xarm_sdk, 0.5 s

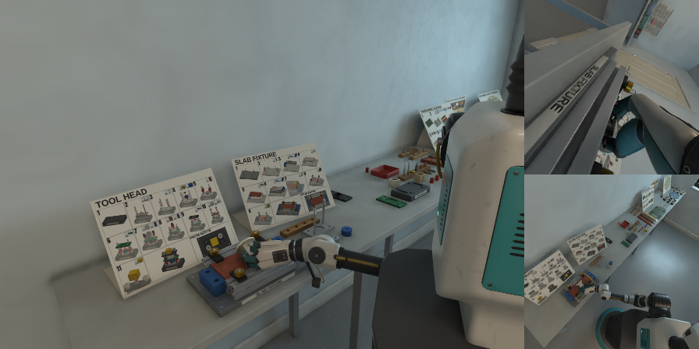R 518 -296 86, 85 -47 -24, 49 87 0, 28, tips 15 26 124, 24 69 125, 5 69 125, -10 43 56, -22 42 51. Base. Camera 133 490 664, 37 -86 -35, -92 -38 -4
arm.set_servo_cartesian([518.1, -296.2, 86.4, 179.0, 76.2, 149.8])
arm.set_gripper_position(248)
arm.move_thumb(14.8, 26.0, 124.2)
arm.move_index(23.8, 68.8, 125.3)
arm.move_middle(5.4, 69.2, 125.1)
arm.move_ring(-10.1, 43.0, 55.7)
arm.move_little(-22.0, 41.7, 50.6)
base.move(0.0, 0.0, 0.0)

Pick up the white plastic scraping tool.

arm.set_servo_cartesian([518.4, -296.3, 86.4, 179.0, 76.3, 149.8])
arm.set_gripper_position(345)
arm.move_thumb(14.8, 17.7, 124.5)
arm.move_index(23.8, 76.4, 125.4)
arm.move_middle(5.6, 76.4, 125.5)
arm.move_ring(-10.4, 42.4, 55.8)
arm.move_little(-21.6, 41.7, 51.0)
base.move(-0.1, -0.1, 0.0)
